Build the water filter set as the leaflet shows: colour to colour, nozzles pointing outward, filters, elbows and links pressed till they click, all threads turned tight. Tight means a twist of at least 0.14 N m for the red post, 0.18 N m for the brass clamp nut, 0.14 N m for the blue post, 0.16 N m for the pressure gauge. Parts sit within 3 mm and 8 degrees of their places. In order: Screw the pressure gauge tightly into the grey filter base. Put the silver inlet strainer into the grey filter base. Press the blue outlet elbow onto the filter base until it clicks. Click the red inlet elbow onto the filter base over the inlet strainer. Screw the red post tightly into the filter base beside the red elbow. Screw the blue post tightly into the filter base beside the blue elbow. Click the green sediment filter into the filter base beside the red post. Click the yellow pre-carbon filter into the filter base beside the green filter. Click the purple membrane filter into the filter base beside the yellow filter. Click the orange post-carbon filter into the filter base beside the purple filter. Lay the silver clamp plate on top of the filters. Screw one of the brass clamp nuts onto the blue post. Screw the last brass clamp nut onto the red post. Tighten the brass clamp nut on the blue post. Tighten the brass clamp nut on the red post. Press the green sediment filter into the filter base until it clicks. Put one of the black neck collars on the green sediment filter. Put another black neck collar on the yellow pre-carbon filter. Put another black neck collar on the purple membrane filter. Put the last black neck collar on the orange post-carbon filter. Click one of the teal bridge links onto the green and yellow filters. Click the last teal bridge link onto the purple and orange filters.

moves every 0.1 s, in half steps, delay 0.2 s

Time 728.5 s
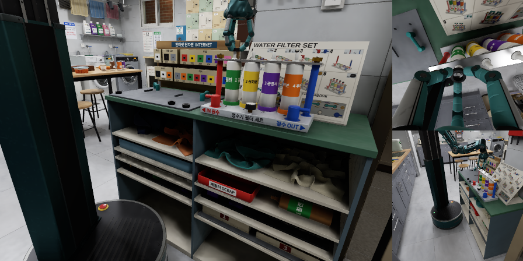C521 R535496459500600500521500402026t500481652i519511652m481511652e476450427

R500520500
R502516500
R500512500
hold
hold
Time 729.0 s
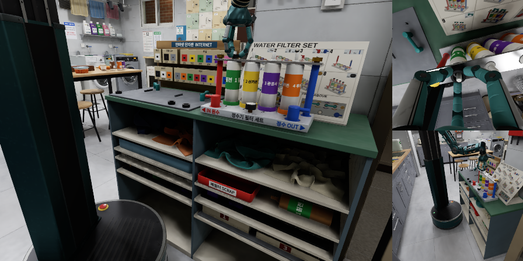C521 R535501459500600500521500402026t500481652i519511652m481511652e475450427

R500500500
hold
hold
Rt500506498i493495497m507496497
Rt500499500i499500500m501500500
Ri501500500m499500500
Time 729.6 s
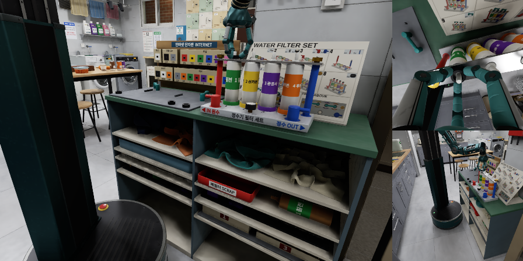C521 R535502459500600500521500402026t500481652i519511652m481511652e475450427

Rt500499500i501501500m499501500
R500500500t500498500i502501500m498501500
Rt500497500i502501500m498501500
Rt500491500i507504500m493504500
Ri505503500m495503500
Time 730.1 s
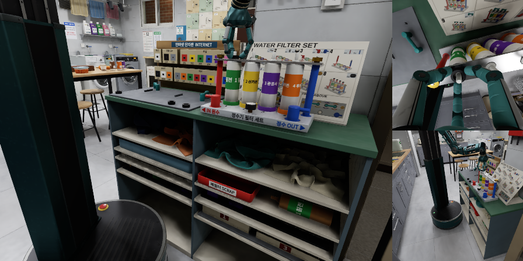C521 R535502459500600500521500402031t500478653i522512652m479512652e475450427

hold
Rt500498500
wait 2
R500488500m499500500
R500470500
R486454499
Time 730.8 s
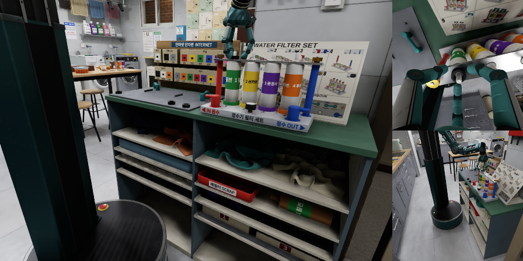C521 R535502459500600500521500402045t500469653i527515652m474515652e475450427

R462448500
R428462502500496500500
R400488504500488500500
R386520508500482500500
R389548514500480502500
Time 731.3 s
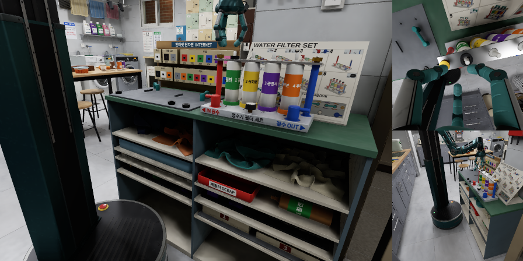C521 R525492460501600500523500403046t500469653i527515652m473516652e470454427

R397568518498480502500
R407580519500480502500
R415586523500480502500
R421590527500482502500
R426592530500480500500
